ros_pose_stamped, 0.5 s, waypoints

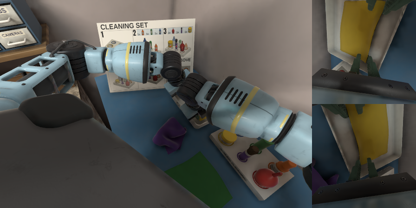R 546 80 16, 38 -19 -91, 81 -42 42, 20. L 604 186 17, 38 -19 -90, -80 42 -43, 20. Base. Head 36 52. Camera 188 44 483, 50 36 -79, 59 -81 0
right_pose: {position: {x: 0.5461, y: 0.0797, z: 0.0156}, orientation: {x: 0.834, y: 0.508, z: 0.114, w: 0.183}}
right_gripper: {position: 0.0202}
left_pose: {position: {x: 0.6043, y: 0.1865, z: 0.0168}, orientation: {x: -0.504, y: 0.835, z: -0.186, w: 0.117}}
left_gripper: {position: 0.0202}
base: {forward: 0.0000, left: 0.0000, turn_left: 0.000}
head: {pan: 0.629, tilt: 0.908}

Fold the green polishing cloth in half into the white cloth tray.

right_pose: {position: {x: 0.5327, y: 0.0863, z: 0.0503}, orientation: {x: 0.836, y: 0.509, z: 0.109, w: 0.176}}
left_pose: {position: {x: 0.5913, y: 0.1933, z: 0.0517}, orientation: {x: -0.506, y: 0.836, z: -0.179, w: 0.111}}
head: {pan: 0.627, tilt: 0.908}
